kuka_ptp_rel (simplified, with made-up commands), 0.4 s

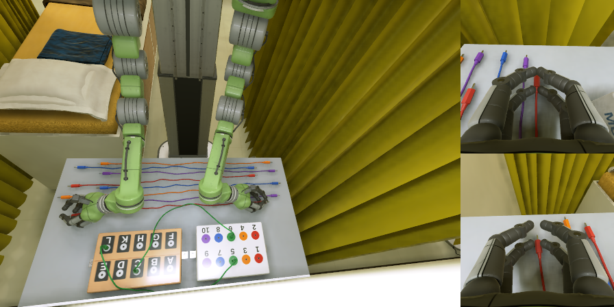R joints -3 2 48 37 84 111 -31, 539 -392 39, -1 -86 -50, -100 1 0, 9, tips 18 -12 147, 18 13 147, -18 12 146, -18 -13 146. L joints -16 -1 59 24 81 121 -26, 521 293 31, 1 86 -50, 100 -1 0, 0, tips 18 5 147, 18 -7 146, -18 -9 146, -18 8 146. Torso joints 745. Base. Camera 795 4 851, -51 19 -84, 10 98 16

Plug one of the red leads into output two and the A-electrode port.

R: PTP_REL {A1 -2.80, A2 -1.03, A3 3.06, A4 0.17, A5 -2.67, A6 5.17, A7 -3.25}
R: GRIP(8.7)
L: PTP_REL {A1 -0.85, A2 -1.52, A3 4.88, A4 -0.12, A5 -2.61, A6 3.89, A7 -4.69}
L: SET_thumb({thumb_x 0.0, thumb_y -6.7, thumb_z -2.9})
L: SET_index({index_x 0.0, index_y 8.1, index_z -2.6})
L: SET_middle({middle_x 0.0, middle_y 9.7, middle_z -4.2})
L: SET_ring({ring_x 0.0, ring_y -9.4, ring_z -4.1})
